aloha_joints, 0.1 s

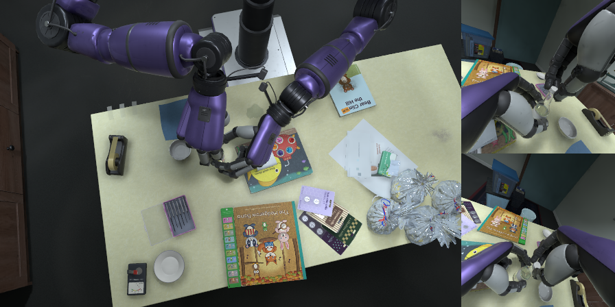R joints 51 46 -57 122 28 -100 84, 710 -337 193, 2 3 -100, 89 -45 0, 13, tips 17 63 216, 41 99 218, 12 106 220, -18 75 98, -39 73 89. L joints 36 1 -59 77 34 -29 65, 711 -333 84, -15 -83 -53, -98 18 0, 44, tips 26 -48 217, 42 -117 219, 11 -119 219, -18 -75 98, -39 -73 89. Torso joints 534. Camera 985 -353 1157, -24 6 -97, 22 98 0
[0.636, 0.020, -1.038, 1.337, 0.586, -0.514, 1.135, 0.26, 0.026, -0.048, 0.217, 0.042, -0.117, 0.219, 0.011, -0.119, 0.219, -0.018, -0.075, 0.098, -0.039, -0.073, 0.089, 0.883, 0.811, -1.002, 2.129, 0.497, -1.745, 1.463, 0.08, 0.017, 0.063, 0.216, 0.041, 0.099, 0.218, 0.012, 0.106, 0.220, -0.018, 0.075, 0.098, -0.039, 0.073, 0.089, 0.534]

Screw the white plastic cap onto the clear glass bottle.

[0.625, 0.016, -1.030, 1.338, 0.564, -0.516, 1.144, 0.17, 0.028, -0.072, 0.211, 0.040, -0.103, 0.215, 0.010, -0.106, 0.215, -0.018, -0.075, 0.098, -0.038, -0.073, 0.089, 0.903, 0.766, -1.011, 2.103, 0.490, -1.841, 1.495, 0.00, 0.034, 0.090, 0.207, 0.039, 0.089, 0.214, 0.010, 0.088, 0.212, -0.017, 0.075, 0.098, -0.038, 0.073, 0.089, 0.534]
